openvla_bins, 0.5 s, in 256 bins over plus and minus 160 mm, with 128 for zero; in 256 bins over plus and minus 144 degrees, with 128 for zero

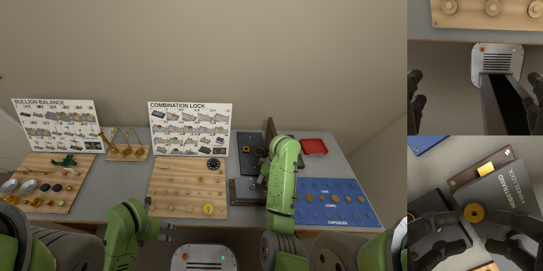R 274 195 766, 0 61 79, -48 70 -53, 33, tips 19 -25 131, 18 24 131, -18 19 129, -18 -19 129. L -183 353 602, 0 61 79, 100 2 -1, 126, tips 18 74 147, 18 -74 147, -18 -74 147, -18 74 147. Base. Camera 813, 0 -61 -79

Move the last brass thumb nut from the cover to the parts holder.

142 125 135 128 162 173 66 128 129 128 128 127 128 128 128 128 128 127 129 128 128 128 128 128 128 255 128 128 128 128 128 128 128 128 128 128 128 128 128 128 128
